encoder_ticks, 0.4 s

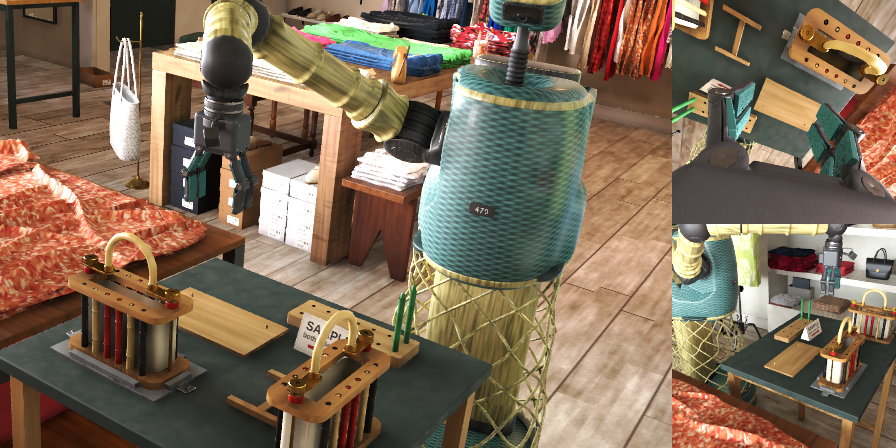R joints 131 41 52 80 120 88 30, 834 -349 310, 0 0 -100, -4 -100 0, 80. Torso joints 541. Base. Camera 2037 277 801, -88 -30 -36, -36 93 10
3539,2518,2637,2956,3417,3048,2391,80,541,0,0,2048

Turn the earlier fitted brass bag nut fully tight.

done
